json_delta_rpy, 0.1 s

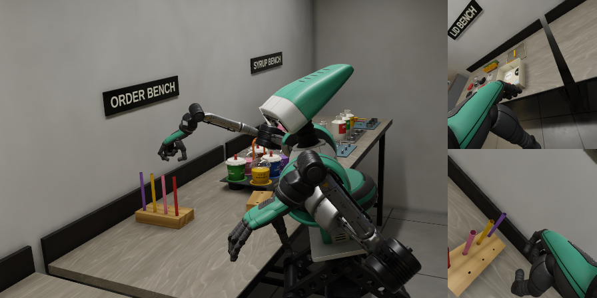R 588 -330 213, 0 0 -100, 99 -12 0, 21, tips 16 22 106, 17 71 107, 6 44 74, -10 40 66, -21 39 59. L 196 521 260, 0 0 -100, -100 0 0, 96, tips 15 12 123, 21 -106 124, 4 -106 125, -13 -107 122, -28 -104 102. Base. Camera 132 1493 751, 13 -96 -26, -99 -12 -5

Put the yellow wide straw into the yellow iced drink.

{"right": {"position": {"x": 12.6, "y": 19.7, "z": 1.7}, "rotation": {"roll": 0.0, "pitch": 0.3, "yaw": 2.3}, "thumb": {"thumb_x": 0.2, "thumb_y": 2.4, "thumb_z": 0.3}, "index": {"index_x": 0.3, "index_y": -2.3, "index_z": 0.6}}}
